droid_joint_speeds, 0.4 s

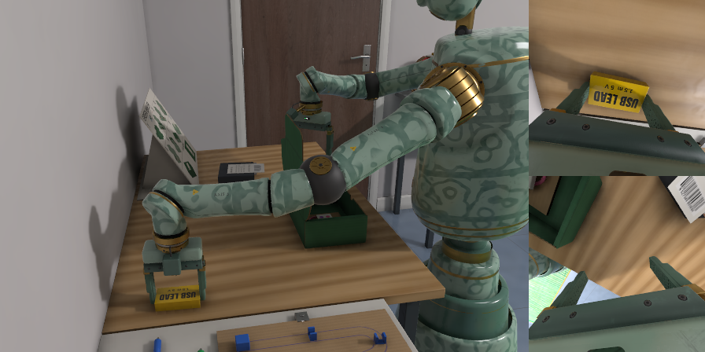R joints 78 17 -72 95 118 -129 35, 472 -44 132, -1 0 -100, 100 -9 -1, 110. L joints 59 50 -35 39 90 -102 -48, 512 598 20, 1 0 -100, -85 -53 -1, 89. Torso joints 305. Base. Camera -5 1208 595, 42 -82 -38, -90 -45 -3

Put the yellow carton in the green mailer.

[0.00, 0.00, 0.00, 0.00, 0.00, 0.00, 0.01, 0.00, -0.23, 0.42, 0.06, 0.95, 0.53, -0.51, 0.75, 0.21, -0.001, 0.000, 0.000, 0.000]
